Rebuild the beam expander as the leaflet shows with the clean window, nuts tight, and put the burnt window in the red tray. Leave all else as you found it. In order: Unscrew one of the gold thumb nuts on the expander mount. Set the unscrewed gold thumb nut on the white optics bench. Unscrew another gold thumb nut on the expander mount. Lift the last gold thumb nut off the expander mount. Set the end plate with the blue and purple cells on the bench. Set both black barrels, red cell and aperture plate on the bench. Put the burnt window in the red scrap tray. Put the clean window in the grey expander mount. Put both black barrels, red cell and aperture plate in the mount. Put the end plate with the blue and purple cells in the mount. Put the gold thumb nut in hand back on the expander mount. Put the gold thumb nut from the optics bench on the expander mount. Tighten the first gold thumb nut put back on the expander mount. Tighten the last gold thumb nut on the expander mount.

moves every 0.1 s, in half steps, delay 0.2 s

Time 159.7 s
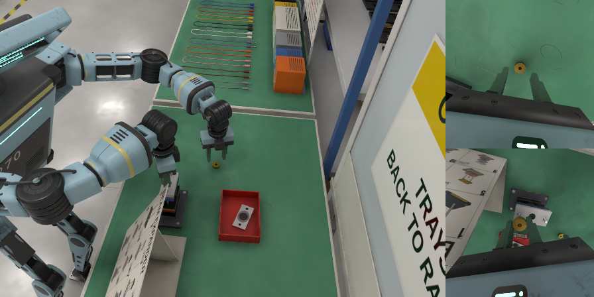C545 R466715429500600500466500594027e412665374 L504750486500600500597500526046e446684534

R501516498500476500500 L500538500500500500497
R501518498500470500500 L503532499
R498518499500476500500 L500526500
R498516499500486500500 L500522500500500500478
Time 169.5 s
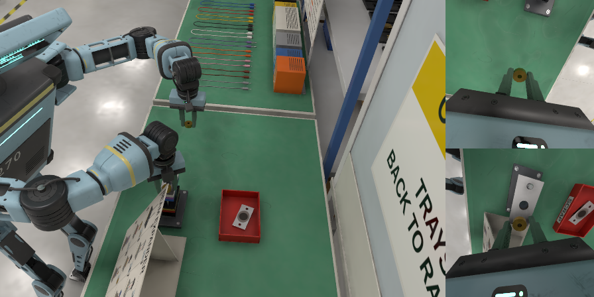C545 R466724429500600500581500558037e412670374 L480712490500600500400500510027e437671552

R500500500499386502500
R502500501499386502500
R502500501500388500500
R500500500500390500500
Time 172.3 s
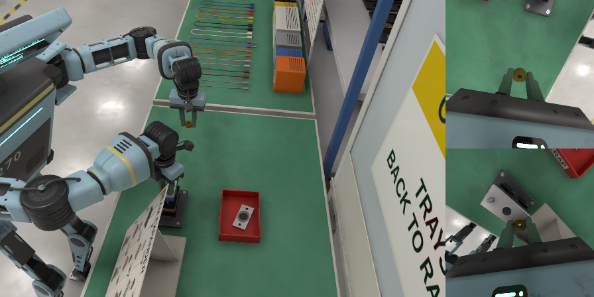C545 R466725429499600500562500422025e412671374 L480712490500600500400500510027e437671552

R501500498501614498500
R501500498501610498500
R501500498501590498500
R501500498500562500512
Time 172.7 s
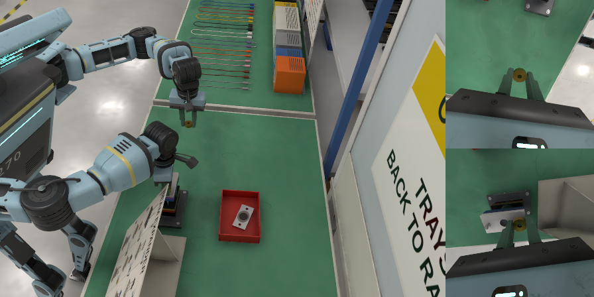C545 R466725429500600500483500401025e412671374 L480712490500600500400500510027e437671552

R501500498500512500500
R500500500500464500500
R500500500500422500500
R499500502500398500500
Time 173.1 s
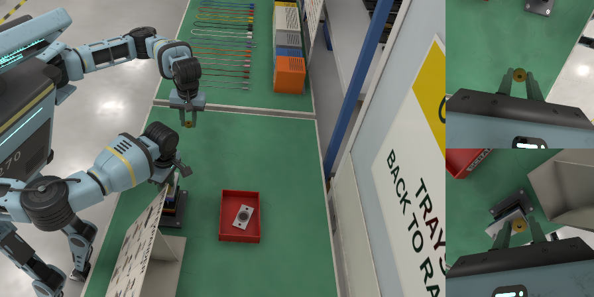C545 R466725429500600500470500404037e412671374 L480712490500600500400500510027e437671552

R499500502500388500500
R500500500499386502500
R500500500497386501500
R500500500500386500500
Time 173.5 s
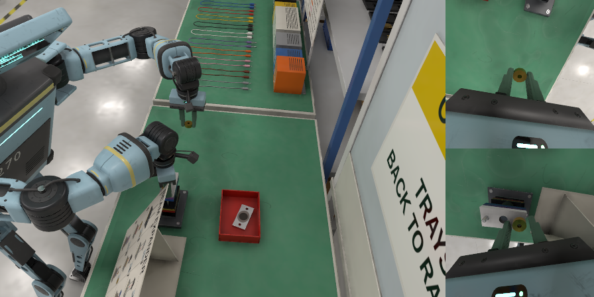C545 R466725429500600500548500412037e412671374 L480712490500600500400500510027e437671552

R500500500500386500500
R500500500499386502500
R502500501499386502500
R502500501500386500500
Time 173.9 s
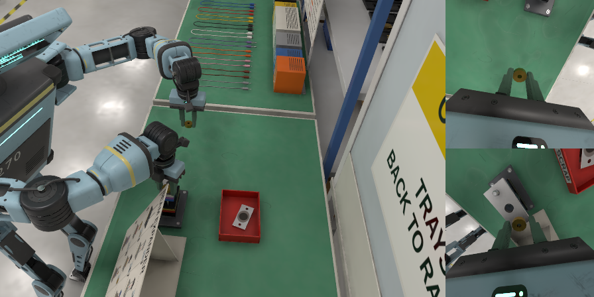C545 R466725429500600500598500478037e412671374 L480712490500600500400500510027e437671552

R500500500500386500500
R498500499499386502500
R500500500499386502500
R500500500500386500500
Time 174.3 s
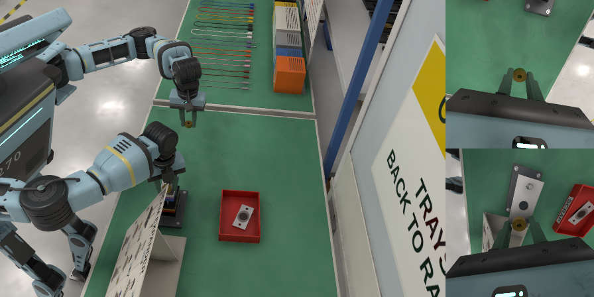C545 R466725429500600500581500559037e412670373 L480712490500600500400500510027e437671552

R500500500500386500500
R500500500499386502500
R500500500499386502500
R500500500499390502500
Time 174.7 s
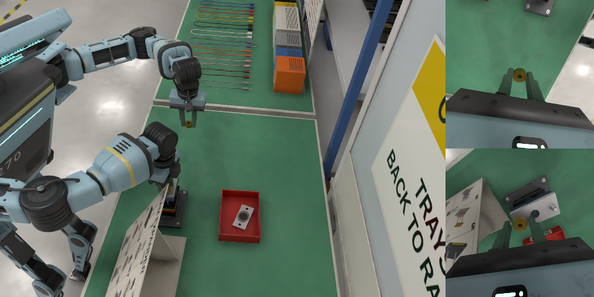C545 R466725429500600500510500600037e412670373 L480712490500600500400500510027e437671552

R500500500500410500500
R499500502500434500500
R500500500500464500500
hold
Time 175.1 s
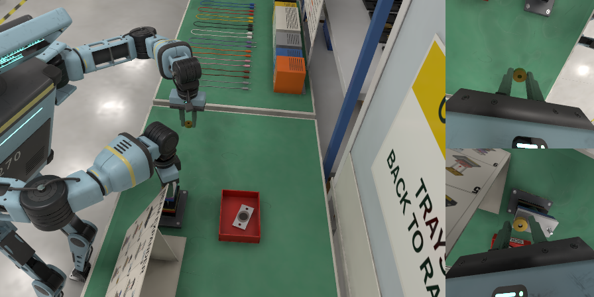C545 R466725429500600501446500584037e412670373 L480712490500600500400500510027e437671552

hold
hold
R500500500500524500483
R500500500500552500500
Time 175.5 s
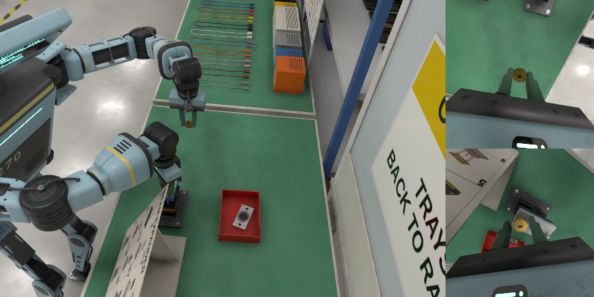C545 R466725429500600500441500581037e412670373 L480712490500600500400500510027e437671552

R500500500500580500500
R500500500501600498500
R500500500501610498500
R500500500500614500500
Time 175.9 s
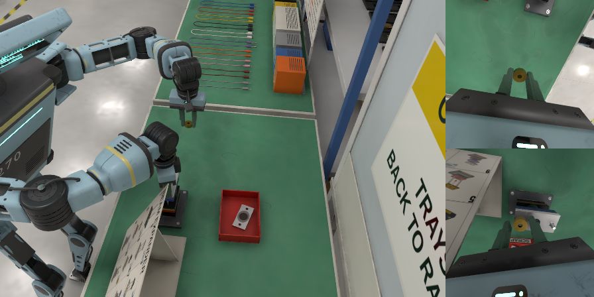C545 R466725429500600500492500600037e412670373 L480712490500600500400500510027e437671552

R500500500500616500500
R501500498501614498500
R500500500501614498500
R500500500501614498500
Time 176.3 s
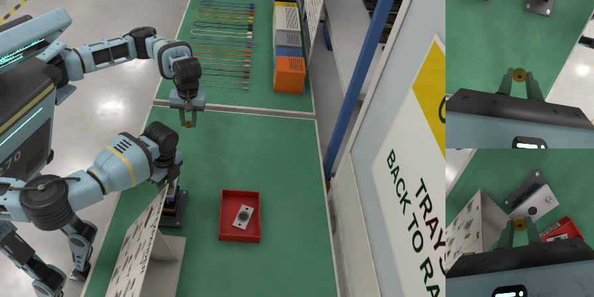C545 R466725429500600500570500572025e412670374 L480712490500600500400500510027e437671552

R500500500501614498500
R500500500501614498500
R502500501501614498500
R502500501501614498500
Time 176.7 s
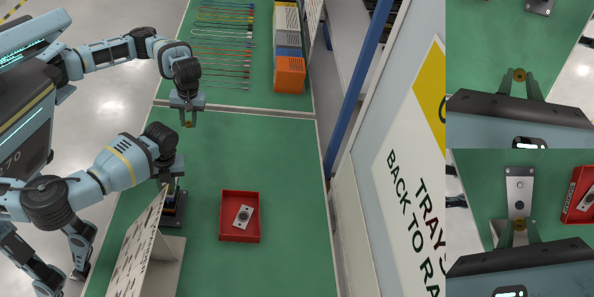C545 R466725429500600500600500495025e412671374 L480712490500600500400500510027e437671552

R502500501499614497500
R503500499499614497500
R503500499499614497500
R503500499499614497500
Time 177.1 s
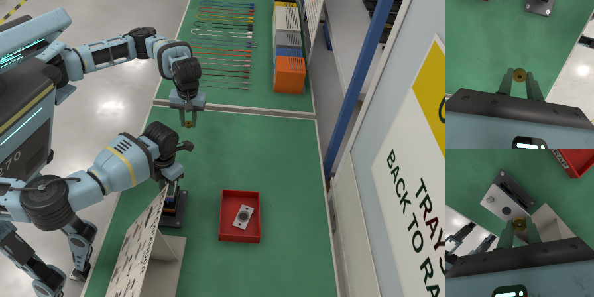C545 R466725429499600500563500422025e412671374 L480712490500600500400500510027e437671552

R503500499499614497500
R503500499499612497500
R503500499499592497500
R504500498499562497512
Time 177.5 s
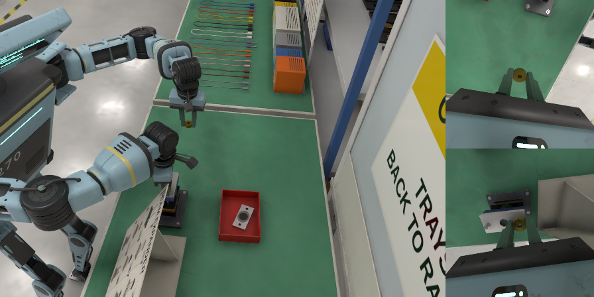C545 R466725429499600500484500401025e412671374 L480712490500600500400500510027e437671552

R504500498501512498500
R501500498500464500500
R499500502500422500500
R499500502500398500500
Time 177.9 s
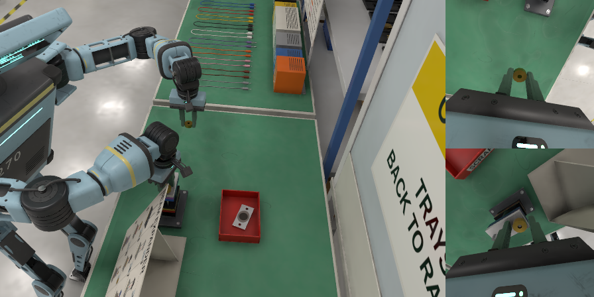C545 R466725429500600500470500404037e412671374 L480712490500600500400500510027e437671552

R500500500499388502500
R501500498497386501500
R500500500498386499500
R500500500500386500500
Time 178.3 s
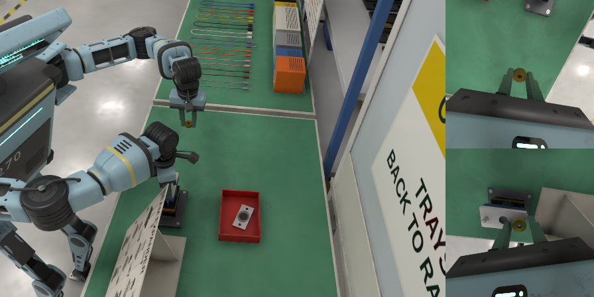C545 R466725429500600500548500412037e412671374 L480712490500600500400500510027e437671552

R500500500499386502500
R500500500499386502500
R500500500499388502500
R500500500500388500500
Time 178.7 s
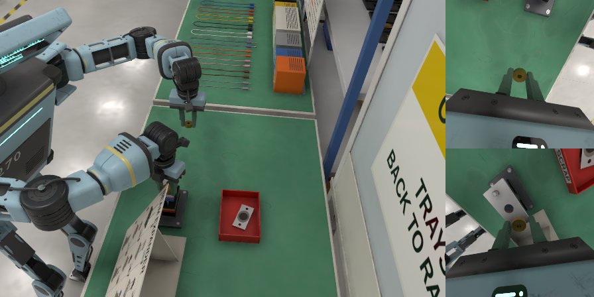C545 R466725429500600499598500478037e412671374 L480712490500600500400500510027e437671552

R500500500500386500500
R500500500499386502500
R500500500499386502500
R499500502499386502500
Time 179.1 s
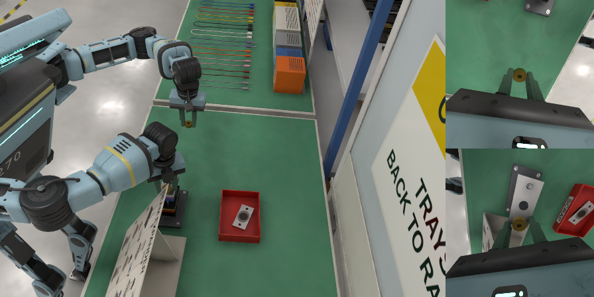C545 R466725429500600500582500558037e412671373 L480712490500600500400500510027e437671552

R500500500499386502500
R500500500499386502500
R500500500500386500500
R500500500500390500500
